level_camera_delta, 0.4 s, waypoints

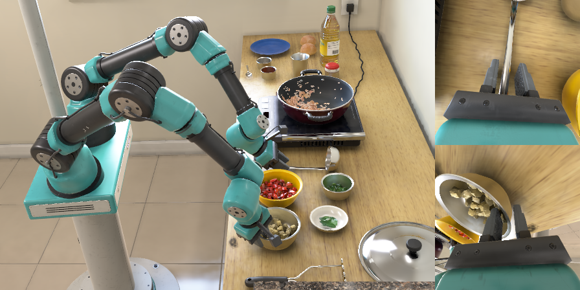R 40 1048 1098, 24 94 24, -66 34 -67, 24. L 142 1075 1470, 71 70 -1, -7 6 -100, 31. Camera 1098, -4 55 83, 100 8 0

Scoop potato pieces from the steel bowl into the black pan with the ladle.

R500500500500500500476 L501500500500500500469
